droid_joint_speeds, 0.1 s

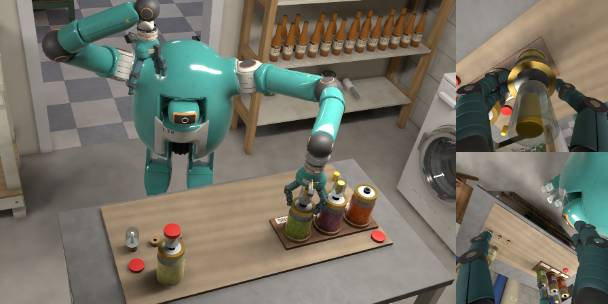R joints 131 60 -53 106 136 -115 -56, 283 -114 396, 0 0 -100, -85 53 0, 126, tips 0 -75 146, 12 74 147, -12 74 147. L joints 109 77 -92 75 -72 88 -84, 544 392 153, 1 0 -100, -24 -97 0, 65, tips 0 42 145, 12 -39 146, -12 -41 147. Torso joints 461. Base. Camera 1677 14 1259, -77 8 -63, 3 99 10

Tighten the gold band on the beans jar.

[0.00, 0.00, 0.00, 0.00, 0.00, 0.00, 0.00, 0.00, 0.000, 0.000, 0.000, 0.000, 0.000, 0.000, 0.000, 0.000, 0.000, 0.01, -0.03, 0.00, -0.04, 0.00, 0.02, -0.01, 0.59, 0.000, 0.170, 0.040, 0.000, -0.140, 0.030, 0.000, -0.150, 0.030, 0.000, 0.000, 0.000, 0.00]
